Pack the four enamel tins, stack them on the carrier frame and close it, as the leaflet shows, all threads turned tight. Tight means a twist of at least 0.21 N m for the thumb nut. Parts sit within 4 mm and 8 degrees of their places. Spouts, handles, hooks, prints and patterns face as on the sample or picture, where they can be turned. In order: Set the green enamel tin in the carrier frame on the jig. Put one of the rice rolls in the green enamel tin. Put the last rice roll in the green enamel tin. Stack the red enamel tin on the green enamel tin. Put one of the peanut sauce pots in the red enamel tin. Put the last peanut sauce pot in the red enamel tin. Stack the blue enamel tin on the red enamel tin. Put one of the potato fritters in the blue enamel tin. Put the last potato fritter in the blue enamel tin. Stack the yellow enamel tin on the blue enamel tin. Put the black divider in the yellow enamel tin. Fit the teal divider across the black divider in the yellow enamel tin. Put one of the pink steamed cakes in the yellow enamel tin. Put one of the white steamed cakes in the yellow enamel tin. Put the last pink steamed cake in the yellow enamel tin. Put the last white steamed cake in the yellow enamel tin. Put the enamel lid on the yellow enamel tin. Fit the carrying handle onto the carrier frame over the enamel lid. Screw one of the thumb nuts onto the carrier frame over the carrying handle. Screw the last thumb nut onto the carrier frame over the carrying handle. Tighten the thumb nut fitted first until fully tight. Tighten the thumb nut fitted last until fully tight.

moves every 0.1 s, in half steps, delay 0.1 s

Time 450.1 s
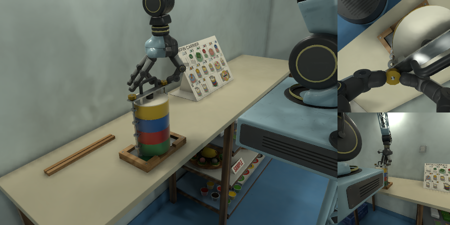C526 R491583480500600501402500479019t500476656i530617664m500519659r470618662e562431445

Ri500493505r500492506
Ri500495504r500492505
Rr500492505
R502500499500508500500r500492505
R502500499500520500500r500492505
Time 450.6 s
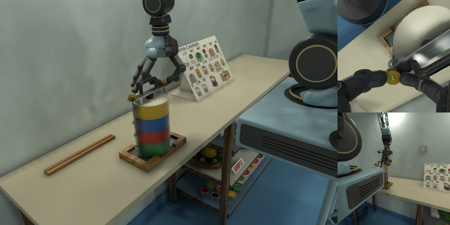C526 R491583480500600501402500479019t500477657i530608671m500519659r470606670e562431445

R500498500498528501500r500492504
R500498500498528501500
R500500500500528500500
R500500500500530500500r500497501
R500500500500530500500
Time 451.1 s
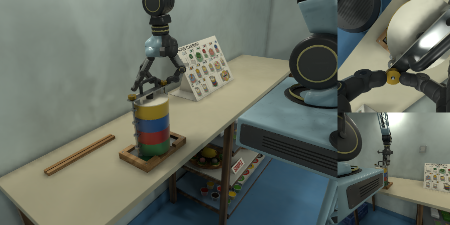C526 R491583480500600500400500502019t500477657i530606672m500519659r470597675e562431444

R500500500500528500500
R500500500501522502500
R500500500501516502500
R500500500500512500500
R500500500500512500500
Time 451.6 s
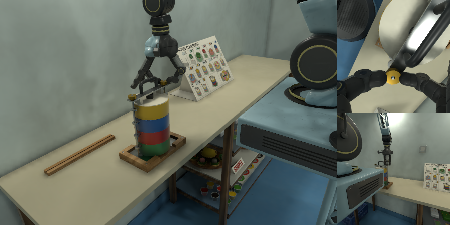C526 R491583480500600500402500522019t500477657i530606672m500519659r470595676e561430443

R500500500500512500500
R500500500501510502500
R500500500500510500500
R500500500500510500500
R500500500500510500500
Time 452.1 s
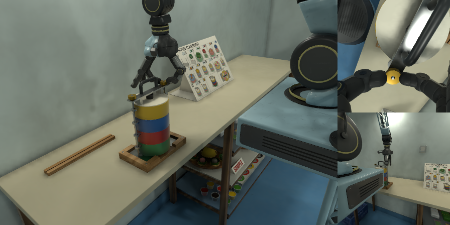C526 R491583480500600500405500530019t500477657i530606672m500519659r470595676e561430443

R500500500501510502500
R500500500501512502500
R500500500500512500500
R500500500500518500500
R500500500500524500500
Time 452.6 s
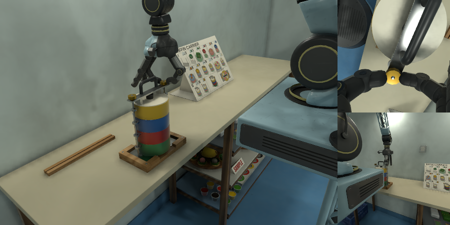C526 R491583480500600500408500538019t500477657i530606672m500519659r470595676e561430442

R500500500501528502500
R501500502501530502500
R500500500501530502500
R501500502500530500500
R501500502500530500500
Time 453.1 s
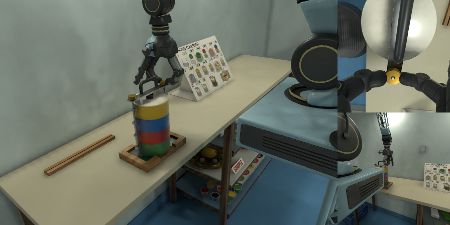C526 R491583480500600500420500560019t500477657i530606672m500519659r470595676e560430441

R500500500500528500500
R500500500501524502500
R500500500501516502500
R500500500500512500500
R500500500500510500500
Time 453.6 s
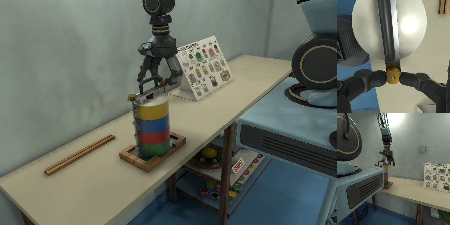C526 R491583480500600500433500574019t500477657i530606672m500519659r470595676e560430440

R500500500500512500500
R500500500501512502500
R500500500501510502500
R500500500501510502500
R500500500500512500500
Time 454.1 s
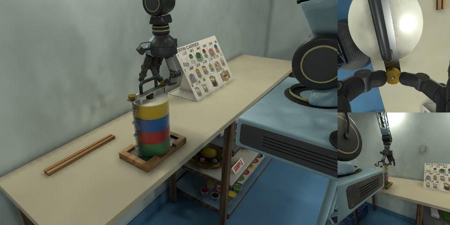C526 R491583480500600500439500579019t500477657i530606672m500519659r470595676e559430440

R500500500500512500500
R500500500500510500500
R500500500500512500500
R500500500502518499500
R500500500503524501500
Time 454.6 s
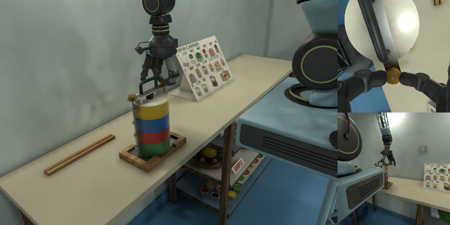C526 R491583480500600500447500585019t500477657i530606672m500519659r470595676e559430440

R500500500501528502500
R501500502501530502500
R501500502500532500500
R501500502500530500500
R501500502500530500500
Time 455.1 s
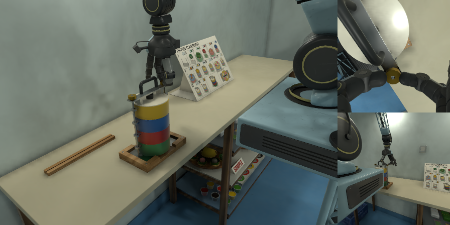C526 R492583480500600500466500594019t500477657i530606672m500519659r470595676e558430438

R500500500503530501500
R500500500503524501500
R501500502500516500500
R501500502500512500500
R501500502500512500500
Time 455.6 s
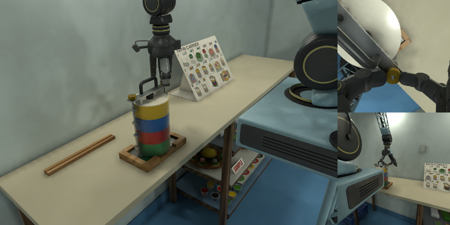C526 R492583480500600500487500599019t500477657i530606672m500519660r470595676e558430437

R500500500503512501500
R500500500502512499500
hold
hold
R499500503501502502500t500513494m500478488
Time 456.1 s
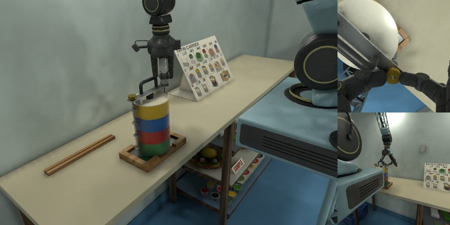C526 R492583480500600500494500600019t500477657i530606672m500519660r470595676e558430437

Rt500505498i500501500m500490496
Rt500499500m500499500
Rm500501500
R500502500
Rt500500499m500501500
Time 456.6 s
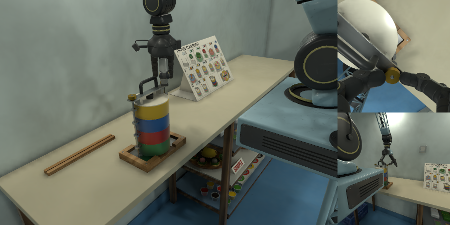C526 R492583480500600500495500600023t500474657i530606671m500520660r470595676e558430437

Rt500498500m500502500
Rt500494500i500503498m500507499r500507497
Rt500494501i500511492m500508500r500516491
Ri500513490m500505500r500517490
Rt500499500i500513490r500516490
Rt500501500i500509492r500514490
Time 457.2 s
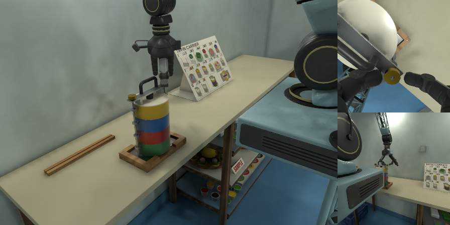C526 R492583480500600500495500600035t500469658i530616664m500527660r470610668e558430437

Rt500502500i500506495r500511491
Rr500508493
R500500500500498500500i500502498
R500500500500472500500i500501499r500503498
R500500500500438500500
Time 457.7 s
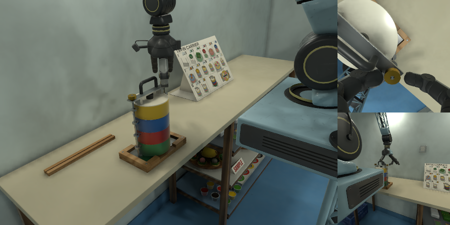C526 R492583480500600500493500600033t500471657i530624657m500527660r470624657e558430437

R500500500500416500500
R500500500500410500500
R499500498499412498500
R499500498499412498500
R499500498498412501500
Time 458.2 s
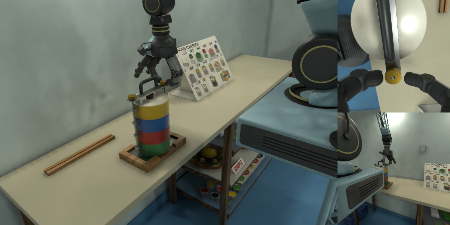C526 R491583480500600501427500569033t500471658i530625657m500527660r470625657e559430440

R500500500498414501500
R501500502500440500500
R500500500500474500500
hold
hold
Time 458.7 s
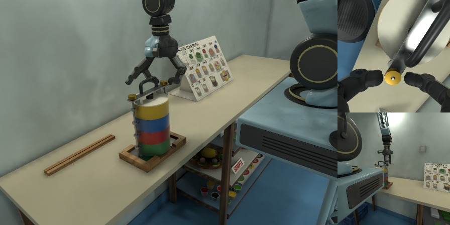C526 R491583480500600500403500524033t500471658i530625657m500527660r470625657e561430443

Rm500499500
Rt500504500m500496500
Rt500505500m500495500
Rm500495500
Rt500503500m500495500
Rt500498500m500499500
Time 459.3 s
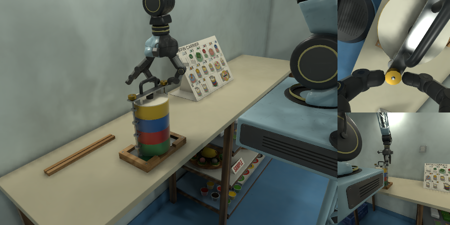C526 R491583480500600500403500524026t500474658i530625657m500523660r470625657e561430443

Rt500503498i500498502m500493496r500499501
Rt500509495i500494505m500483491r500495504
Rt500516492i500493506m500475485r500491507
Ri500492506m500477487r500492507
Rt500516493i500492506m500476487r500492506
Ri500492506r500492506
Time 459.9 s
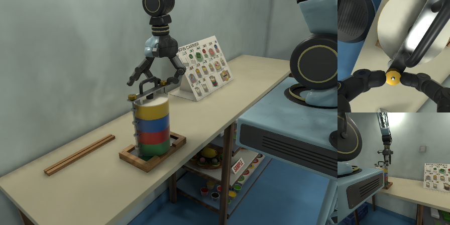C526 R491583480500600500403500525021t500476657i530618662m500520659r470617663e561431443

Ri500492505r500492506
R500500500500508500500i500492505m500475486r500492505
R500500500500520500500i500492505r500493504
R500500500500526500500i500492505r500497502
R500500500500528500500i500492505r500495502
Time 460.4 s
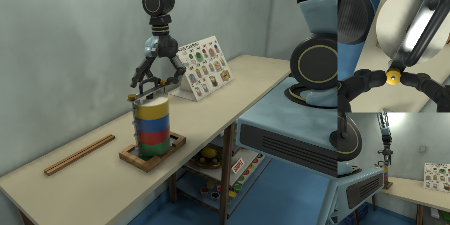C526 R491583480500600500405500531021t500476657i530606670m500520659r470606671e561430443

R500500500501528502500i500492504r500495502
R500500500501526502500i500494503r500497502
R499500498500526500500r500495502
R500500500500528500500i500497501r500495502
R500500500500528500500m500477487r500498501
